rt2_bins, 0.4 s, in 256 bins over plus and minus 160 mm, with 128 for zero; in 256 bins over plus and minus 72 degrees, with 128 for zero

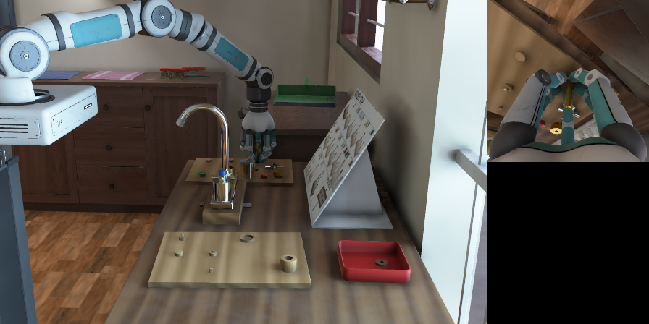R 579 482 831, 0 0 -100, 96 -28 0, 19, tips 0 -17 148, 17 -6 148, 11 15 148, -11 15 148, -17 -6 147. Base. Camera 678 -1242 1352, -8 95 -30, 100 8 0

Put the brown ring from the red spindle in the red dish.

0 129 126 179 125 127 142 250 128 132 126 122 130 124 124 123 124 132 123 124 132 129 124 128 128 128
